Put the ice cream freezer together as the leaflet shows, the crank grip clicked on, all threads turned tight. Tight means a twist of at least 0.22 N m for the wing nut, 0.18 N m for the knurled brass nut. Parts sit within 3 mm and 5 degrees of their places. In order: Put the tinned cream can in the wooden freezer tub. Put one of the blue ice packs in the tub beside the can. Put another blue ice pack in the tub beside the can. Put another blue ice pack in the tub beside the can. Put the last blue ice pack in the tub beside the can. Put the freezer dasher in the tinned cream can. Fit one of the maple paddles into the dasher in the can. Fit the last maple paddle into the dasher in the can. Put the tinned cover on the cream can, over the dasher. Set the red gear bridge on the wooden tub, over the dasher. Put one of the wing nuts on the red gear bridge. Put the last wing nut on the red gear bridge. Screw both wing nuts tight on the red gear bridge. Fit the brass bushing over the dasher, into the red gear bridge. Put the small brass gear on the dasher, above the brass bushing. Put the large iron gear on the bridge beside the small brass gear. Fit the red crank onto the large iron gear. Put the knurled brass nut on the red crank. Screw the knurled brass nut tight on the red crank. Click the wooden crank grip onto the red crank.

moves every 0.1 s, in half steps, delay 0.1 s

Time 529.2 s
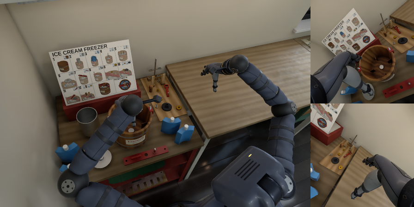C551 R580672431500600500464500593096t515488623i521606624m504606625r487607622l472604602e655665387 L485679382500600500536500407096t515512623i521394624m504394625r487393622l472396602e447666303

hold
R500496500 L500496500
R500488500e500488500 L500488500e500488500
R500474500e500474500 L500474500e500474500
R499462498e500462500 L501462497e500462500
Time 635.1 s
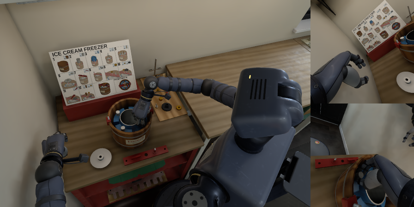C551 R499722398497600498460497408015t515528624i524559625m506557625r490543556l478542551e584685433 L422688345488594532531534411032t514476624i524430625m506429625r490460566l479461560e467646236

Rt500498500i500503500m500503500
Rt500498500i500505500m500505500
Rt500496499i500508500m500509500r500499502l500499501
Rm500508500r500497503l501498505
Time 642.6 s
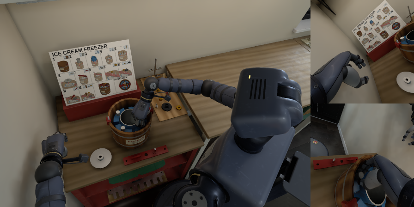C551 R499722397496600499458498409014t515530624i524559626m506558625r490543556l478542551e584686433 L422688345488594532531535411032t514476624i524430625m506429625r490460566l479461560e467646236

hold
R501504502t501507498i499495498m500498499
Rt500500501i500499500m501500500
Rt500498500i500501500m501501500
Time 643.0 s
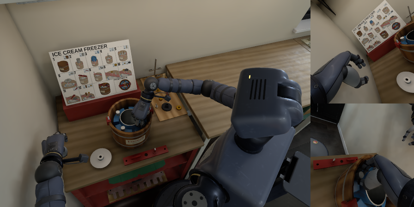C551 R499722397496600499458498409015t515530624i524560626m506558625r490543556l478542551e584686433 L422688345488594532531534411032t514476624i524430625m506429625r490460566l479461560e467646236

Rt500497500i500502500m500503500
Rt500496500i500503500m500504500
Rt500495500i499507499m500508500r500499502l500499501
Rt500498500i499507499m500508500r500496503l501497503
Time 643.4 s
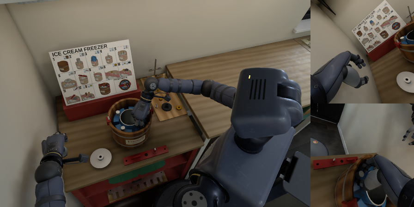C551 R499722398497600499458498409025t515525624i524566626m506564625r490543556l478541551e584686433 L422688345488594532531534411032t514476624i524430625m506429625r490460566l479461560e467646236

Rm500505500r500499505l501498505
Rt500501500i500501500r500499504
Rr500501505
Ri500498500r500499505l500500502
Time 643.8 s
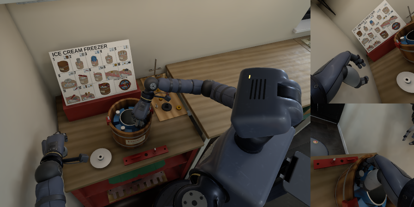C551 R499722398497600499458498409030t515525624i523570625m506569625r490541561l479539556e584686433 L422688345488594532531534411032t514476624i524430625m506429625r490460566l479461560e467646236

hold
Rr500500502l500500502
Rr500500501
R500486500l500500502
R502464499e496480512
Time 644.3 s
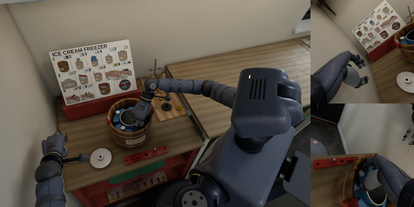C551 R499722398497600499458498409029t515525624i523568625m506569625r490540566l478539558e584686433 L422688345488594532531534411032t514476624i524430625m506429625r490460566l479461560e467646236

R502444499
R500434500
R500434500
R500442500
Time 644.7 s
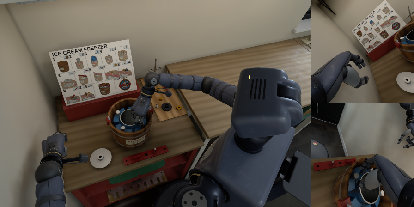C551 R499712398496600499458498409029t515525624i523568625m506569625r490540566l478539559e583682435 L422688345488594532531534411032t514476624i524430625m506429625r490460566l479461560e467646236

R500460500
R500482500
hold
hold
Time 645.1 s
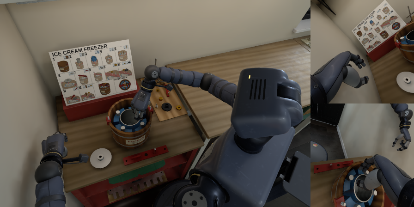C551 R499703398497600499458498409029t515525624i523568625m506569625r490540566l478539559e581678436 L422688345488594532531534411032t514476624i524430625m506429625r490460566l479461560e467646236

R501518497
R501538497
R501550497
R501552497
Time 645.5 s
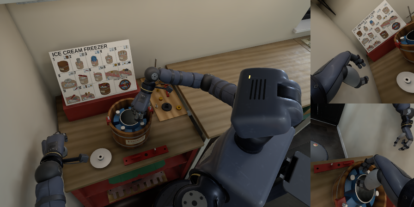C551 R499707397497600499458498409029t515525624i523568625m506569625r490540566l478539559e582680436 L422688345488594532531534411032t514476624i524430625m506429625r490460566l479461560e467646236

R501548497
R500542500
R500536500
R500530500
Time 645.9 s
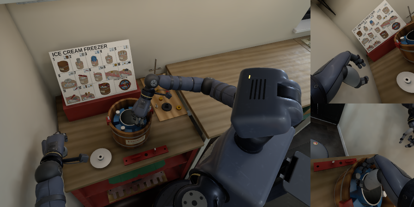C551 R499717397497600499458498409029t515525624i523568625m506569625r490540566l478539559e583684434 L422688345488594532531534411032t514476624i524430625m506429625r490460566l479461560e467646236

R500518500
hold
hold
Rt500503500i500497500m500496500
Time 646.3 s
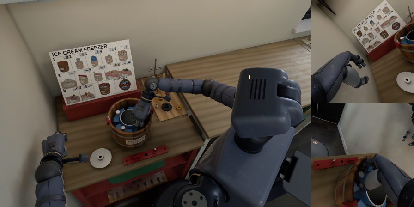C551 R499722397497600499458498409029t515525624i523568625m506569625r490540566l478539559e584686433 L422688345488594532531534411032t514476624i524430625m506429625r490460566l479461560e467646236

R500500500t500504500i500496500m500495500
Rt500504500i500496500m500495500
Rt500504500i500496500m500495500
Rt500504500i500496500m500495500
Ri500496500m500495500
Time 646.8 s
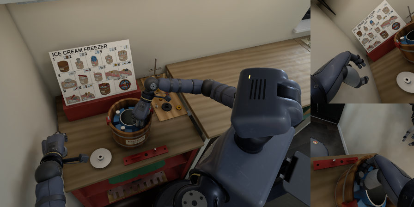C551 R499722397497600499458498409019t515529624i523564625m506563625r490540566l478539559e584686433 L422688345488594532531534411032t514476624i524430625m506429625r490460566l479461560e467646236

Rt500501500i501500500m500499500
Rt501506498i500498499m500497498r500500499l501500499
Rt501513496i499495498m500495497r500500497l501500497
Rt502516495i499493498m499493497
Rr500500497l501500497
Ri499493498m499492497r500500497l501501498
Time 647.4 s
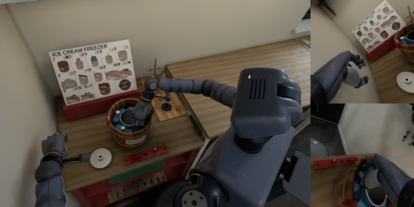C551 R499722397497600499458498409015t515531624i524561625m506561625r490540563l479539557e584686433 L422688345488594532531534411032t514476624i524430625m506429625r490460566l479461560e467646236

Rt501514496m500493497l501501498
Rr500500497l500500498
Rl500500498
Rr500501497l500500498
hold
Rl500501498
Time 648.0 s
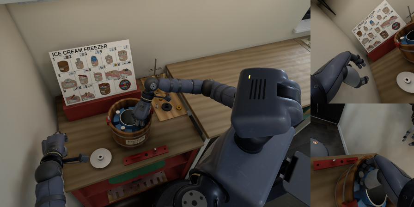C551 R499722397497600499458498409014t515531624i524561625m506560625r491540558l479540553e584686433 L422688345488594532531534411032t514476624i524430625m506429625r490460566l479461560e467646236

Rr499501498
hold
hold
Rr500502499l500501500
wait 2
R500496500
R500492500
R501492502
